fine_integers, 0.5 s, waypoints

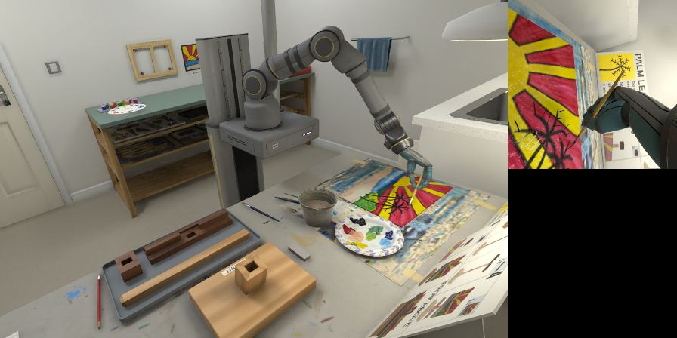R 555 199 58, 21 -41 -89, 89 46 0, 0, tips 13 35 105, 17 45 105, 3 46 106. Base. Camera 895 -626 551, -74 50 -45, 59 80 -10
55534,19876,5794,14121,23112,-3508,0,1324,3493,10470,1723,4450,10462,334,4600,10573,0,0,0

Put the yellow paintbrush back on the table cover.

54969,20763,6457,14021,23161,-3484,0,1184,4038,10281,1704,4217,10379,402,4152,10320,8,-16,-6
